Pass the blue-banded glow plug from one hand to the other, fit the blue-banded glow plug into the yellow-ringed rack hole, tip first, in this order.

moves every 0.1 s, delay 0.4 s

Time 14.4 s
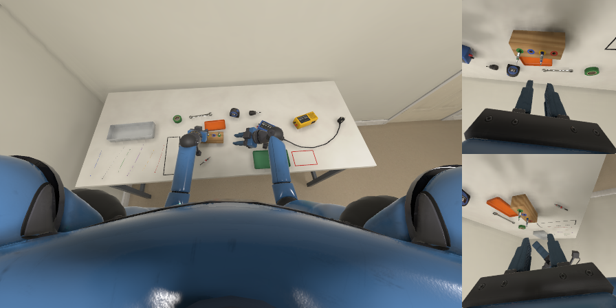C565 R504680357425562525484519403034e552645263 L459684375512569571401500516026e446646253

hold
hold
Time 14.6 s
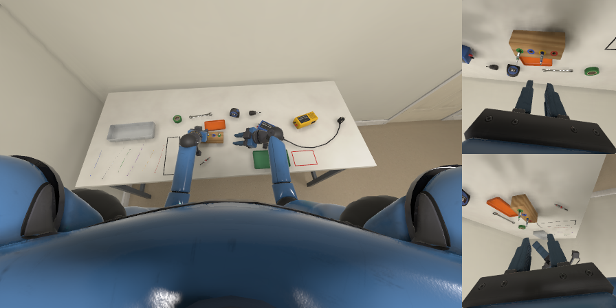C565 R504680357425562525484519403034e552645263 L459684375512569571401500516026e446646253

done
